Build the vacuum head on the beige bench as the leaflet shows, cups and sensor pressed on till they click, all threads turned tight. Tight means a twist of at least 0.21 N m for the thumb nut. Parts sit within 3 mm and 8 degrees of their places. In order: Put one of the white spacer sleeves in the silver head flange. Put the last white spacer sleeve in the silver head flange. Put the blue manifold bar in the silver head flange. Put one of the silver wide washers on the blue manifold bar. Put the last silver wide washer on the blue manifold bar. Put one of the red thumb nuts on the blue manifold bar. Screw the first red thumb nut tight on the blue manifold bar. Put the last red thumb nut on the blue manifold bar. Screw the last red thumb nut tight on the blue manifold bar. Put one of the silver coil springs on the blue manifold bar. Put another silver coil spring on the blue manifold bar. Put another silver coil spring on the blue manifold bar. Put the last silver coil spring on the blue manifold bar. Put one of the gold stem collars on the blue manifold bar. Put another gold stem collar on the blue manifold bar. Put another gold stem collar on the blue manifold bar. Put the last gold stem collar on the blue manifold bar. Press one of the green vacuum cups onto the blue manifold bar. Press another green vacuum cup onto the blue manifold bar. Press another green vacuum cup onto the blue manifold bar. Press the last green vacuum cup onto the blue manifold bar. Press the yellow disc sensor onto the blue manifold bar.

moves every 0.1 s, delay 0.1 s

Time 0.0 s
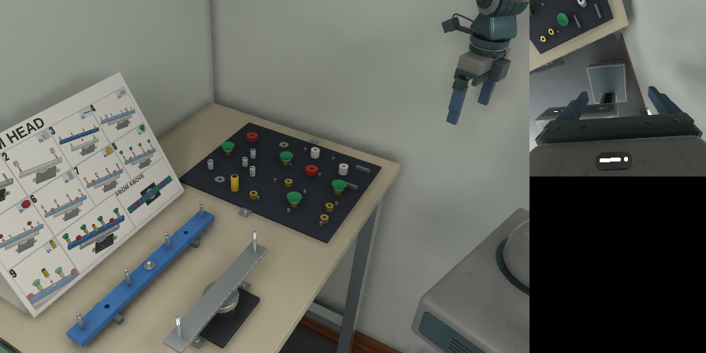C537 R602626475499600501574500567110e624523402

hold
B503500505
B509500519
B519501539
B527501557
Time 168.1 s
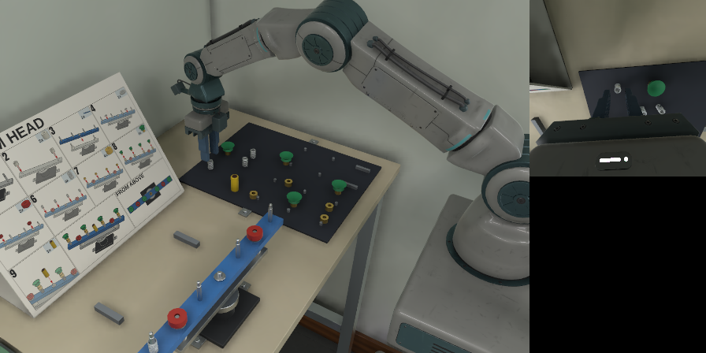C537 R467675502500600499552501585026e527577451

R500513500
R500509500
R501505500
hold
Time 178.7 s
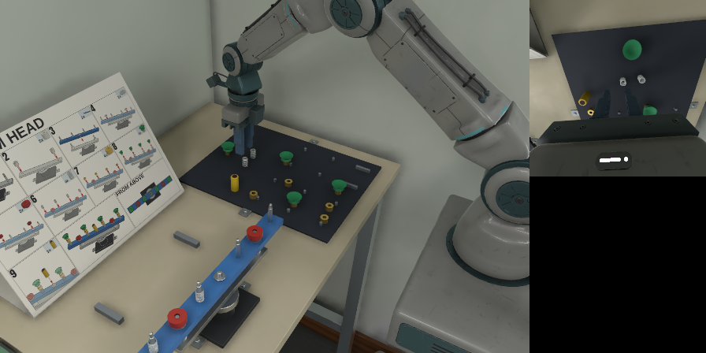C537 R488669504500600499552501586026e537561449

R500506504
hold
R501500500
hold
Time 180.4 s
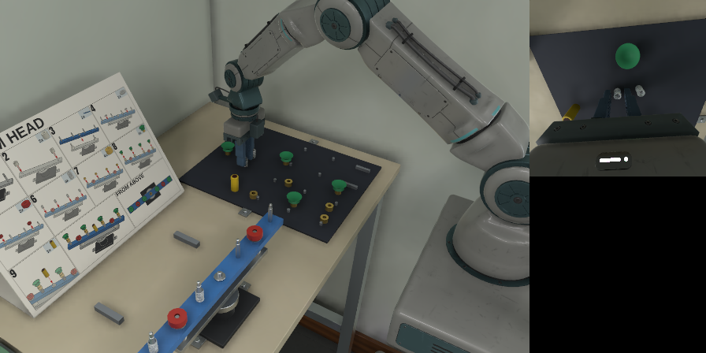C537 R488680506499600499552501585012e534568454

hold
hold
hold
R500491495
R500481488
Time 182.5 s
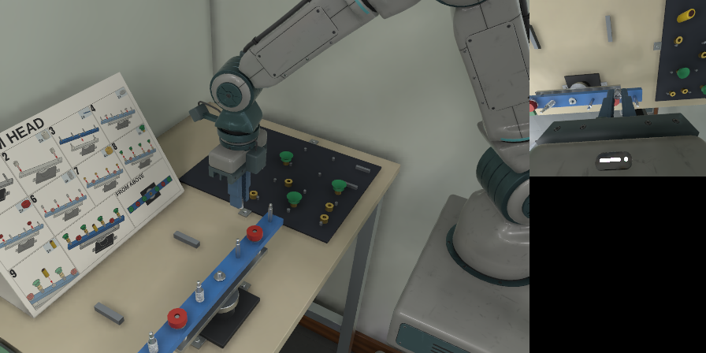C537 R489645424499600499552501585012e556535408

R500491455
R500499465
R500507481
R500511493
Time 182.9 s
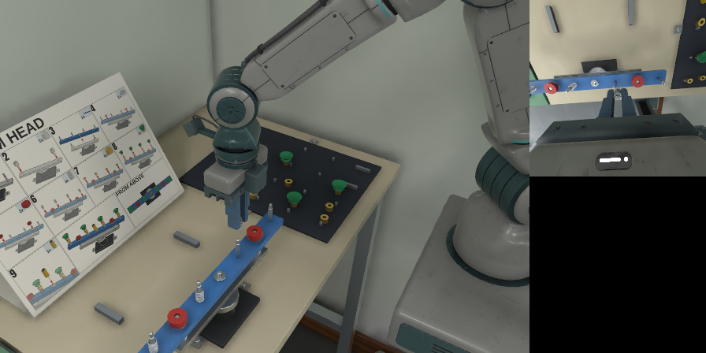C537 R489642407500600498552501585012e560533403

R500509500
hold
hold
hold
R500501500
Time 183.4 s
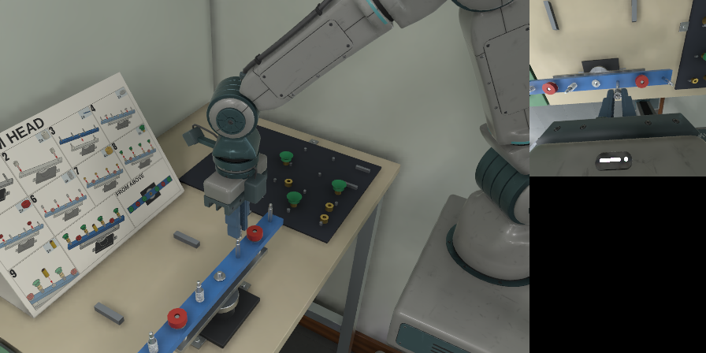C537 R489645406500600498552502585012e559534402

R499503500
R499504500
R500505500
R501505500
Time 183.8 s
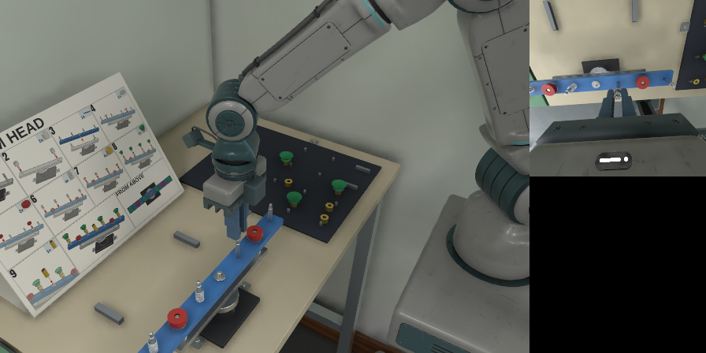C537 R489646406500600498552502585012e558535402

R501506500
R500506500
R499506500
R500505500
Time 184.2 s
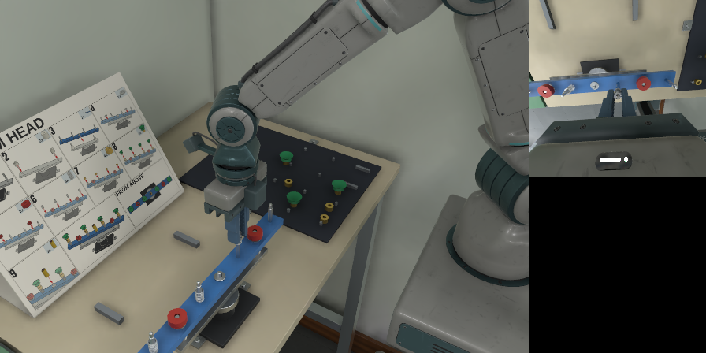C537 R489649406500600498552502585012e557535401

R500505501
R500505500
R500506500
R500506500
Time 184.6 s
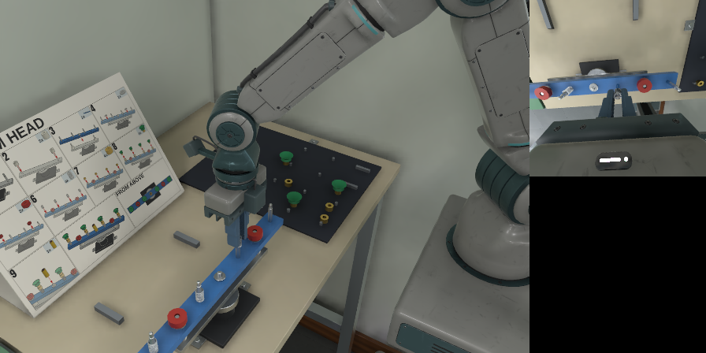C537 R489651406500600498552502585012e556536401

R500506500
R500505500
R501505500
R501505500
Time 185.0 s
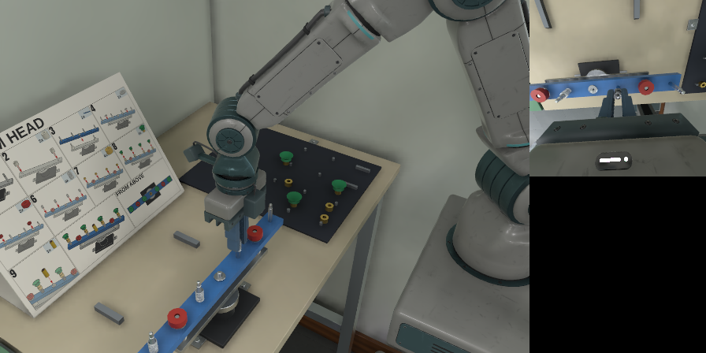C537 R489653406500600498552502585012e554537401

R500506500
R500506500
R500506500
R500505500
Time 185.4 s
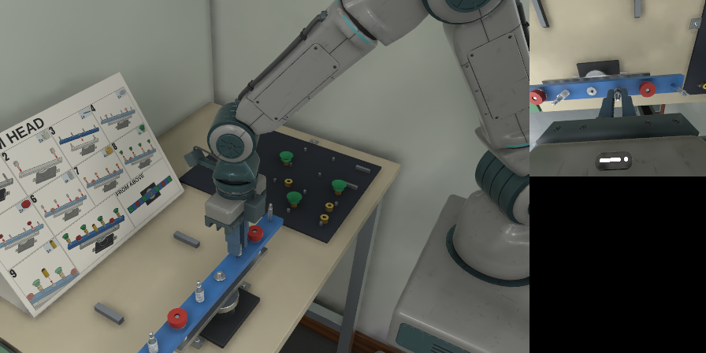C537 R489656406500600498552502585012e553538401

R500505501
R500504501
hold
R500501500
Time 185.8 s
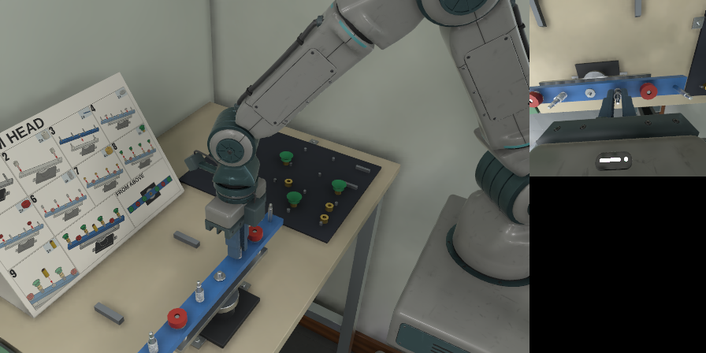C537 R489658406500600498552502585012e552538401

hold
hold
R500500500500500500510
hold
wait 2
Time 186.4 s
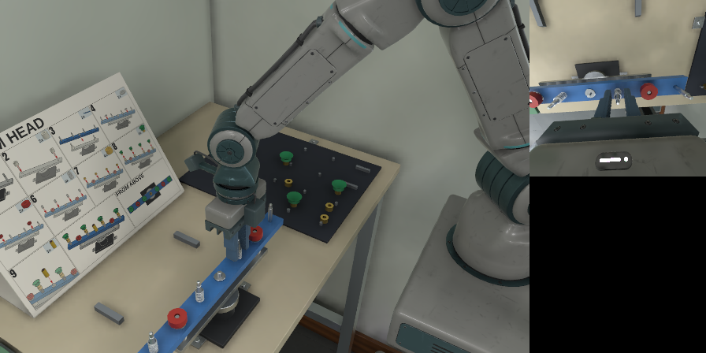C537 R489658406500600498552502585022e552538401

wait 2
R500490500e506496496
R500480501
R500470502
R501468509
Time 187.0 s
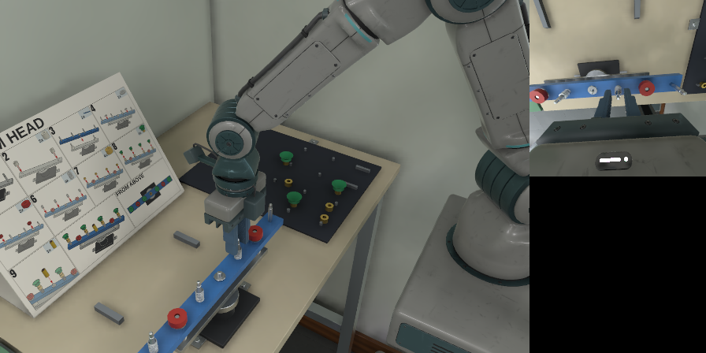C537 R489653406500600498552502585022e554537400

R501476524
R502488540500500500504
R502502551
R502509555
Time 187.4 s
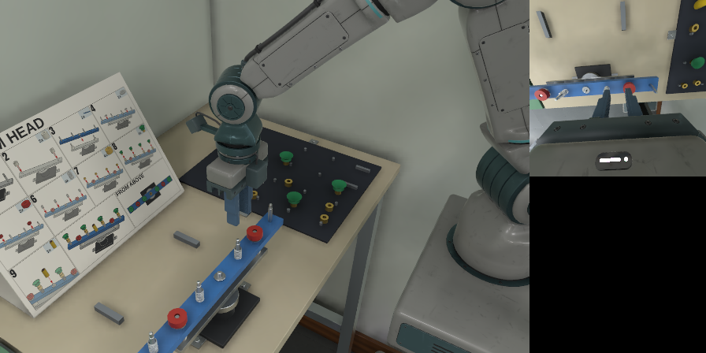C537 R489645417499600498552502585026e559534404

R503514556
R503514556
R503514556
R502514555
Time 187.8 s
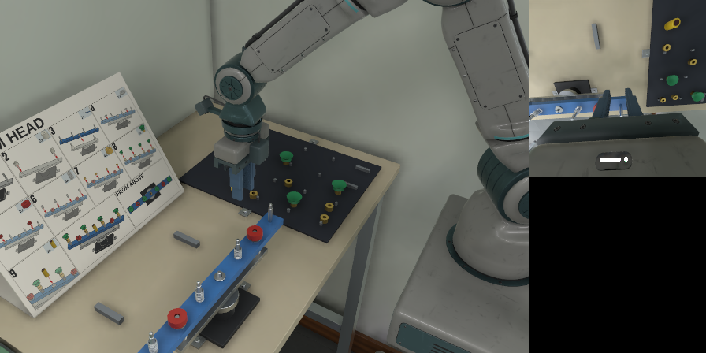C537 R490650439500600498552502585026e554536412

R503514555
R503514555
R503514556
R502514556
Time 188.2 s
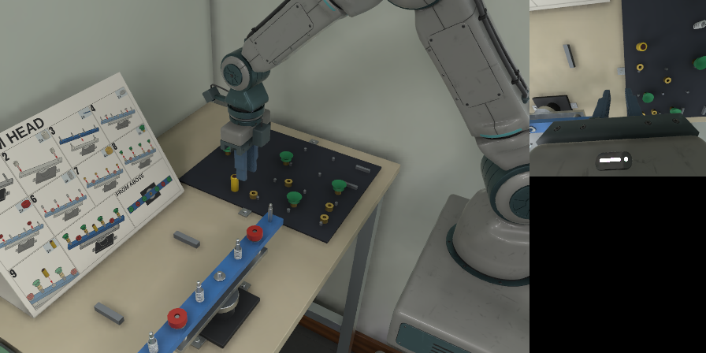C537 R491656461499600498552502585026e548541423

R502514556
R503514555e487520528
R503514555
R503515555
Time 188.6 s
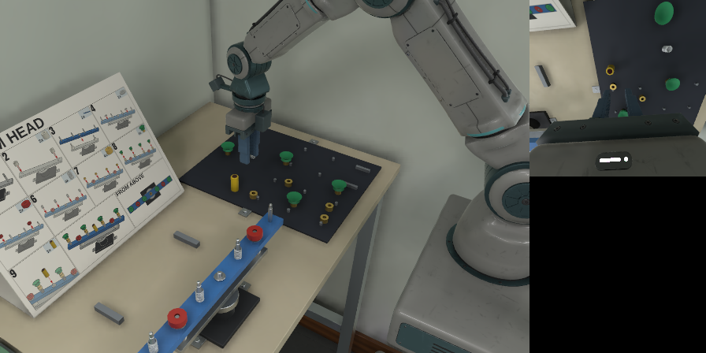C537 R492661484500600498552502585026e543548435

R502514555
R503514554
R502513548
R502514539
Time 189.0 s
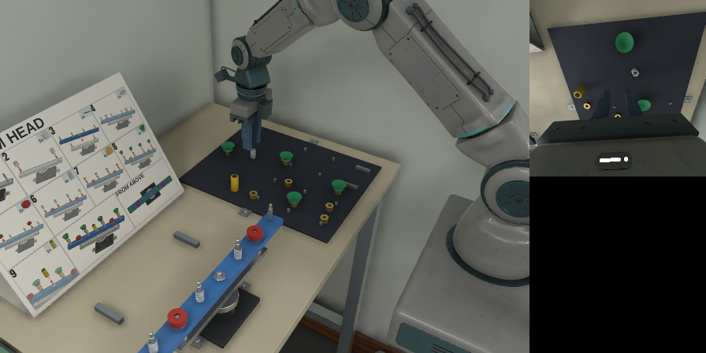C537 R492667506499600498552502585026e539558449

R501512525
R501510512
R500506503
hold
